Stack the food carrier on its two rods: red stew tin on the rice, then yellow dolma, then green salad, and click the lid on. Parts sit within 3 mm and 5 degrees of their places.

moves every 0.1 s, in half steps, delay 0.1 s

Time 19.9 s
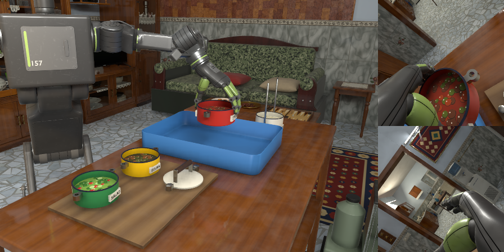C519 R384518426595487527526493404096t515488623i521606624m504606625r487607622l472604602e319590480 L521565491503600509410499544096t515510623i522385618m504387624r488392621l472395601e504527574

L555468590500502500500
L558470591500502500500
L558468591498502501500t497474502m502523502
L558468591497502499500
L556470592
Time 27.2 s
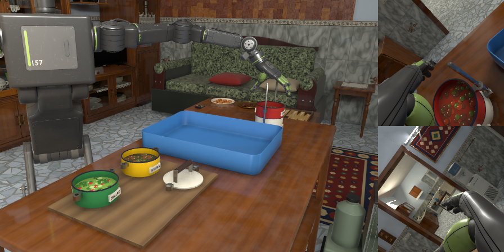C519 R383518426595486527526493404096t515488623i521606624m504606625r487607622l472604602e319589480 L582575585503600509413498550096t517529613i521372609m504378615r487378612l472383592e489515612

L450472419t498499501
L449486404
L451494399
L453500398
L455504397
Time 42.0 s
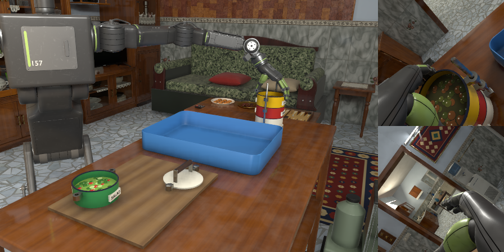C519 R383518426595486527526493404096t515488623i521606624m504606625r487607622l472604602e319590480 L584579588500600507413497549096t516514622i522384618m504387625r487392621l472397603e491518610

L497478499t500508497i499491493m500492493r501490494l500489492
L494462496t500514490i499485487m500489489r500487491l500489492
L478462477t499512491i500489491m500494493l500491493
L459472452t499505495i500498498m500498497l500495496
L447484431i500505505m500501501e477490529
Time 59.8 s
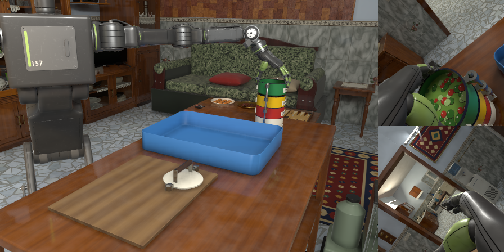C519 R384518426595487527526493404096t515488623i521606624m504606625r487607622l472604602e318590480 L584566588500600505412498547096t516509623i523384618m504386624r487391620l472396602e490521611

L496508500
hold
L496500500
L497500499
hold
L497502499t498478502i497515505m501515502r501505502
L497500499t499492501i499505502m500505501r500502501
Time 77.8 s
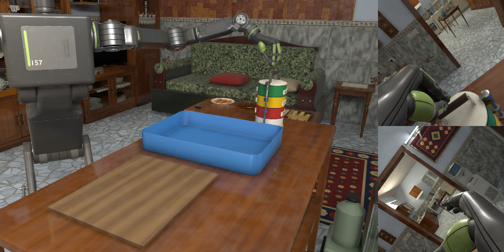C519 R383518426595486527526493404096t515488623i521606624m504606625r487607622l472604602e318589480 L583544589525595481422532554000t514455623i522449626m504451625r487449622l472447609e482524620

L490496506490504485500t502492497i499507497m500502499
L493496503493504488500t501501500i500503499m500499500
L494496500i501503499
Li500502499
Lt501500499
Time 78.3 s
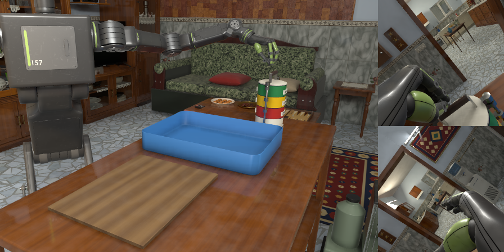C519 R383518426595486527526493404096t515488623i521606624m504606625r487607622l472604602e318589480 L581543589534590472428544554000t514457623i522449626m504450625r487449622l472447609e477531624

L499498498
hold
Lm500501500
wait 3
L495478498t500502501i500498501m500496501r500496500l499497502
L488456496t500518503i501483503m499485503r499483502l496484504
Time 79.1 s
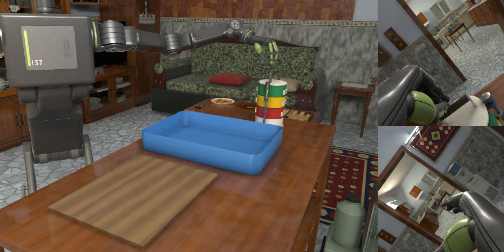C519 R383518426595486527526493404096t515488623i521606624m504606625r487607622l472604602e319589480 L581543589534590472428544554000t514458623i521449625m504451625r487449622l472447609e477530624

L462444491t500535502i501468502m499466503r499465501l498469501
L435444489t500537500i500461499m501467500r500465499l500470498
L418454488498500501500i499475497r501477498l502480497e450506537
L415468486t500511499m501487498r501490498l502487497e449512533
L433480488t501503500m500493499l502493498
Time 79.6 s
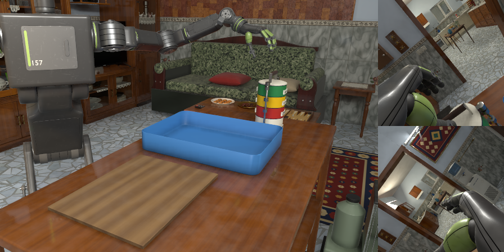C519 R383518426595486527526493404096t515488623i521606624m504606625r487607622l472604602e319590480 L570531587534590472428544554068t514495625i522410627m504415626r487411622l470413610e470529630

L455486490500502500500
L478494494
L492496497
hold
hold
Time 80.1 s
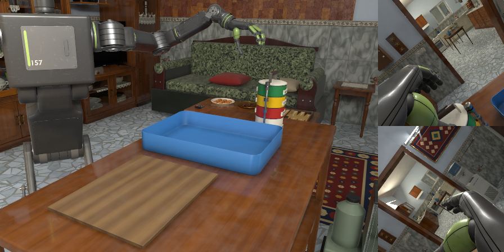C519 R383518426595486527526493404096t515488623i521606624m504606625r487607622l472604602e319589480 L559529586534590472428544554075t515498624i521408625m504408626r487408622l472407608e463530634

hold
hold
hold
hold
hold
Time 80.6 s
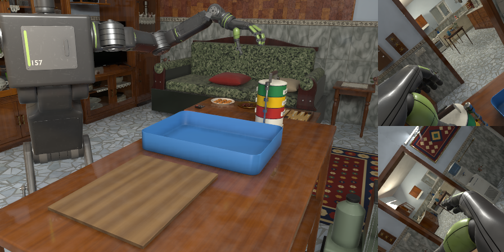C519 R383518426595486527526493404096t515488623i521606624m504606625r487607622l472604602e319589480 L559529586534590472428544554075t515498624i521408625m504408626r487408622l472407608e463530634

hold
hold
hold
hold
hold
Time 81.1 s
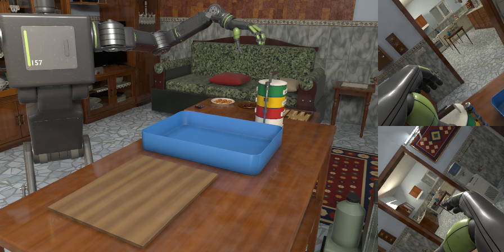C519 R383518426595486527526493404096t515488623i521606624m504606625r487607622l472604602e319589480 L559529586534590472428544554075t515498624i521408625m504408626r487408622l472407608e463530634

done
